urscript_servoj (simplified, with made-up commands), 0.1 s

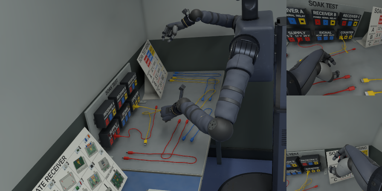R joints 35 74 -19 128 54 -59 83, 535 -276 385, 41 52 -75, 89 -40 21, 13, tips 15 27 124, 15 66 126, 6 44 74, -10 40 66, -21 39 60. L joints 17 50 -51 118 23 -37 82, 452 90 84, 3 -67 -74, -100 -5 0, 12, tips 15 -27 124, 15 -66 125, 7 -44 74, -10 -40 66, -22 -39 60. Torso joints 758. Base. Camera -4 1568 953, 34 -84 -43, -94 -30 -15
right: servoj([0.6080, 1.2870, -0.3400, 2.2349, 0.9472, -1.0303, 1.4425])
right: rq_move(221)
right: set_thumb([0.015, 0.027, 0.124])
right: set_index([0.015, 0.066, 0.126])
right: set_middle([0.006, 0.044, 0.074])
right: set_ring([-0.010, 0.040, 0.066])
right: set_little([-0.021, 0.039, 0.060])
left: servoj([0.2917, 0.8696, -0.8875, 2.0679, 0.4054, -0.6373, 1.4239])
left: rq_move(222)
left: set_thumb([0.015, -0.027, 0.124])
left: set_index([0.015, -0.066, 0.125])
left: set_middle([0.007, -0.044, 0.074])
left: set_ring([-0.010, -0.040, 0.066])
left: set_little([-0.022, -0.039, 0.060])
set_torso([0.758])
set_base([0.000, 0.000, 0.0000])

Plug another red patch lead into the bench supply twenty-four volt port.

right: servoj([0.6075, 1.2883, -0.3392, 2.2356, 0.9481, -1.0299, 1.4428])
right: rq_move(220)
right: set_thumb([0.016, 0.027, 0.125])
right: set_index([0.014, 0.067, 0.126])
right: set_ring([-0.010, 0.040, 0.065])
right: set_little([-0.021, 0.039, 0.059])
left: servoj([0.3082, 0.8636, -0.9503, 2.0407, 0.4463, -0.5760, 1.3442])
left: rq_move(221)
left: set_middle([0.006, -0.044, 0.074])
left: set_ring([-0.010, -0.040, 0.065])
left: set_little([-0.021, -0.039, 0.060])
set_base([0.000, 0.000, -0.0003])
